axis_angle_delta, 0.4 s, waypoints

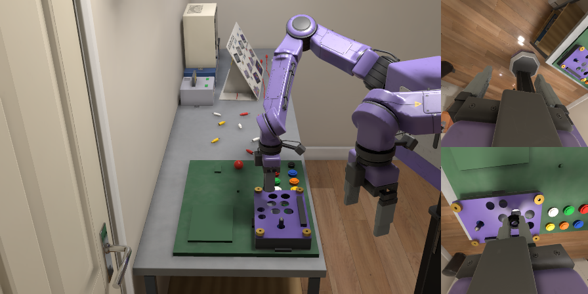R 415 -270 131, 0 -1 -100, -27 -96 1, 20. L 439 242 392, 0 0 -100, 0 -100 0, 94. Base. Camera 939 897 982, -27 -83 -49, -95 32 -2

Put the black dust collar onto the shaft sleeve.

right position: 0.7 10.9 -2.0; rotation: 0.20 0.04 0.98 3.2; gripper: 0.0
left position: 0.0 0.0 0.0
base: 0.0 0.0 0.1
